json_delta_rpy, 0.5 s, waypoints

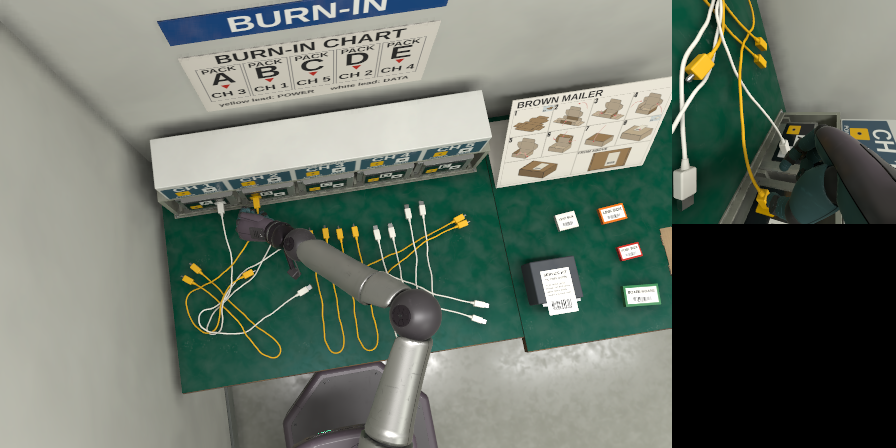R 700 189 89, 65 1 -76, 0 100 1, 17, tips 15 25 124, 15 69 125, 7 44 68, -10 42 61, -22 40 55. Base. Camera 363 34 1581, 18 -4 -98, -17 -99 0

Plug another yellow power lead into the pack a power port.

{"arm": {"position": {"x": -112.9, "y": 111.7, "z": -6.3}, "rotation": {"roll": -0.1, "pitch": -1.1, "yaw": 31.9}, "grip": 0.14, "thumb": {"thumb_x": 0.0, "thumb_y": 2.0, "thumb_z": 0.0}, "index": {"index_x": -0.4, "index_y": -1.4, "index_z": 0.0}, "middle": {"middle_x": -1.0, "middle_y": 0.0, "middle_z": 5.0}, "ring": {"ring_x": 0.1, "ring_y": -2.0, "ring_z": 4.9}, "little": {"little_x": 1.0, "little_y": -1.0, "little_z": 4.0}}, "base": {"forward": -0.1, "left": 0.0, "turn_left": 0.0}}
